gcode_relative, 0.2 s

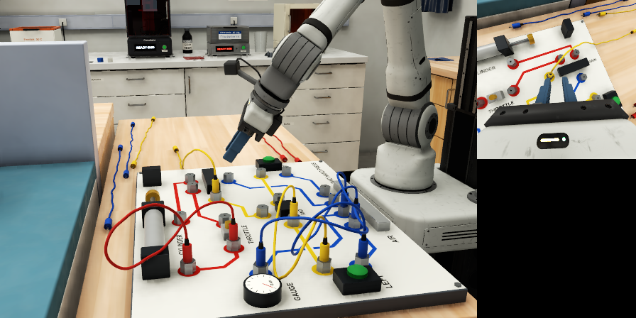R 547 190 124, 46 -32 -83, -31 -93 19, 22. Base. Camera 701 1074 402, -18 -93 -31, -98 19 0

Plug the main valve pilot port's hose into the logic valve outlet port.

G91 G1 X2.5 Y-21.8 Z16.0 A-4.4 B8.2 C8.4 S22.4
